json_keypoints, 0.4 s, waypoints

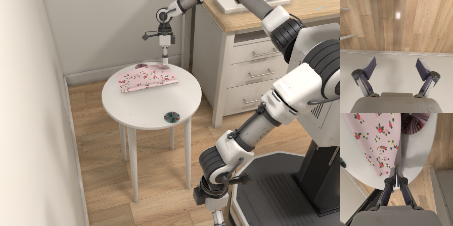R 426 -634 665, 11 35 -93, -27 -89 -37, 1. L 563 247 802, 0 0 -100, 0 100 0, 96. Camera 813 688 1662, -21 -69 -70, -96 30 0
{"right": {"points": [413.4, -677.1, 776.4, 428.9, -625.0, 668.9, 423.1, -644.0, 660.9]}, "left": {"points": [563.4, 247.1, 922.2, 563.4, 305.3, 802.2, 563.3, 189.3, 802.1]}}

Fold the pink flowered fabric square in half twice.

{"right": {"points": [406.1, -680.8, 760.3, 424.7, -622.7, 656.4, 418.5, -641.5, 647.1]}, "left": {"points": [563.4, 247.3, 922.0, 563.5, 305.4, 802.1, 563.4, 189.4, 801.9]}}
